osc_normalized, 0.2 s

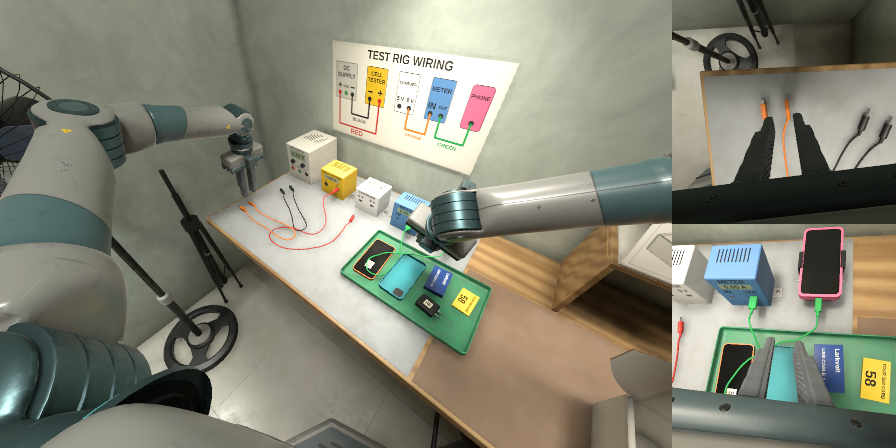R 617 -18 968, 55 4 -83, -29 -93 -24, 26. L 665 597 928, 2 17 -99, 98 -18 -2, 26. Base. Head 23 44. Camera 132 35 1445, 66 28 -69, 39 -92 0

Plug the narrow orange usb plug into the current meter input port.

[-0.152, 0.208, 0.100, 0.270, -0.093, 0.000, 0.60, 0.004, -0.001, -0.006, 0.006, 0.001, -0.018, 0.60, 0.000, 0.000, 0.000, 0.000, 0.000]
